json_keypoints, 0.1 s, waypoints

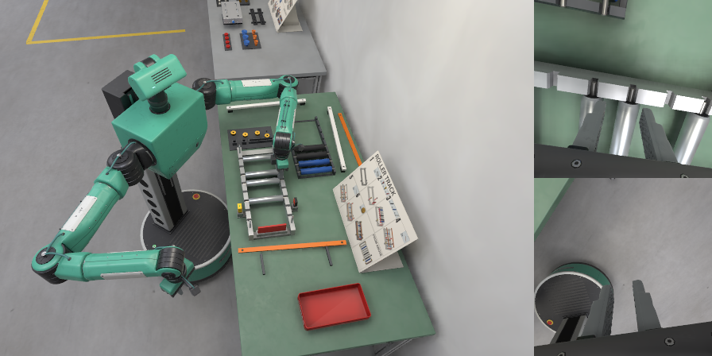R 489 -479 192, 0 0 -100, -2 -100 0, 22. L 504 198 89, 1 0 -100, 62 -79 1, 39. Base. Camera 908 -717 1350, -28 54 -80, 87 49 3
{"right": {"points": [488.9, -479.4, 311.7, 489.3, -457.8, 191.7, 488.4, -500.2, 191.6]}, "left": {"points": [503.7, 198.0, 209.3, 522.6, 174.3, 89.5, 486.0, 220.8, 89.1]}, "base": [0.0, 0.0, 0.000]}

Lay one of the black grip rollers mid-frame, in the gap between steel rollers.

{"right": {"points": [488.7, -478.3, 311.9, 489.5, -457.5, 191.9, 488.0, -499.8, 192.0]}, "left": {"points": [501.7, 276.9, 208.3, 519.7, 253.9, 88.3, 483.3, 300.5, 88.4]}}
